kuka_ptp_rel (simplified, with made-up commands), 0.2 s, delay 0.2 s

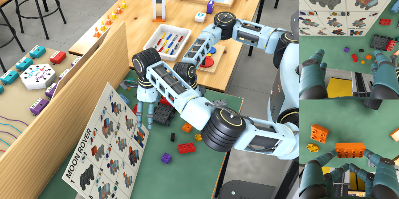R joints 92 27 -100 98 -71 90 -26, 383 -70 957, -34 -3 -94, 8 -100 0, 57, tips 18 -34 130, 19 39 131, -19 5 125, -19 -5 125. L joints 118 26 -104 69 -67 97 -49, 548 155 1148, 0 0 -100, 0 -100 0, 112, tips 19 66 131, 19 -66 131, -19 -66 131, -19 66 131. Torso joints 717. Base. Camera 353 900 1973, 18 -69 -71, -97 -22 -3

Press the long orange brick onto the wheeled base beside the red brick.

R: PTP_REL {A1 0.80, A2 1.33, A3 0.65, A4 -2.21, A5 1.31, A6 -2.83, A7 11.56}
R: GRIP(41.7)
L: PTP_REL {A1 0.03, A2 0.07, A3 0.00, A4 0.11, A5 0.00, A6 -0.01, A7 0.04}
